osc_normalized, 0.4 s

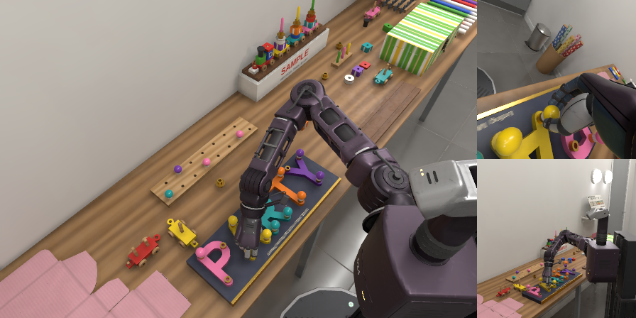R 352 -134 80, 0 0 -100, 17 99 0, 18, tips 12 22 105, 20 52 105, 5 53 105, -9 36 47, -18 35 43. Base. Camera 370 271 994, 3 -61 -79, -100 -4 -1

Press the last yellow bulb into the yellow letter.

[0.002, -0.001, -0.039, 0.000, 0.000, 0.000, 0.93, 0.000, 0.000, 0.000, 0.000, 0.000, 0.000, 0.000, 0.000, 0.000, 0.000, 0.000, 0.000, 0.000, 0.000, 0.000, 0.000, 0.000, 0.000]
